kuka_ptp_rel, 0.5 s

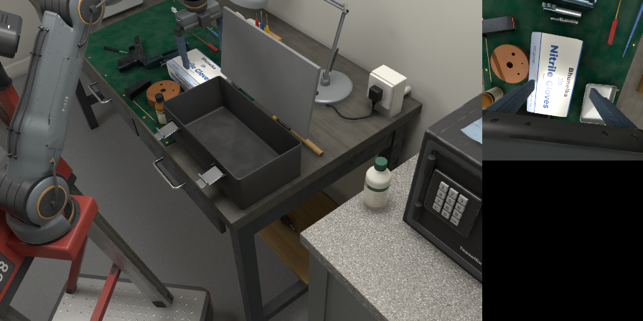R joints -69 37 74 0 70 114, 303 644 104, 0 -1 -100, 70 71 -1, 128. Torso joints 578. Camera 708 -586 948, -18 67 -72, 98 17 -9

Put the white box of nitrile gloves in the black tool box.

PTP_REL {A1 -0.90, A2 -1.45, A3 3.41, A4 0.01, A5 -1.95, A6 1.43}
